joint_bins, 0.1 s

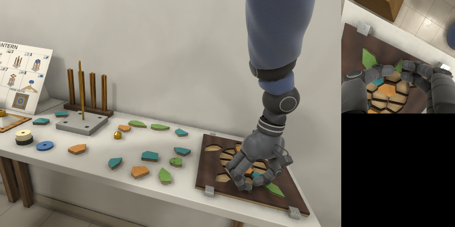R joints 9 118 -58 87 -43 29 -12, 318 -1023 26, 1 0 -100, -8 100 0, 14, tips 0 -20 159, 15 16 160, -15 17 161. Torso joints 639. Base. Camera -91 -711 409, 91 -13 -39, -9 -99 11

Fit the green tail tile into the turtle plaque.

128 128 128 128 128 128 128 0 128 128 128 128 128 128 128 128 128 128 128 128 128
